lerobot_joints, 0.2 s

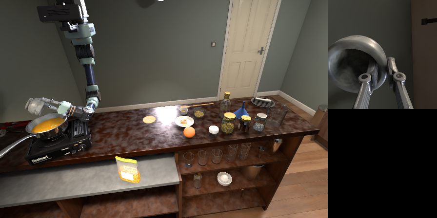R joints -5 19 81 -125 -80 -6, 486 -143 1368, 14 -80 58, -10 57 81, 15. Torso joints 577. Base. Camera 1388 464 1786, -85 7 -52, 12 99 -5
{"j1.pos": -5.4, "j2.pos": 19.1, "j3.pos": 81.1, "j4.pos": -124.7, "j5.pos": -80.4, "j6.pos": -5.8, "grip.pos": 15, "t1.pos": 576.7, "forward.pos": 0.0, "left.pos": 0.0, "turn_left.pos": 0.0}

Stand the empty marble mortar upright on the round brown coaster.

{"j1.pos": -8.6, "j2.pos": 18.9, "j3.pos": 82.4, "j4.pos": -123.1, "j5.pos": -81.3, "j6.pos": -8.9, "grip.pos": 0, "t1.pos": 577.0, "forward.pos": 0.0, "left.pos": 0.2, "turn_left.pos": 0.0}
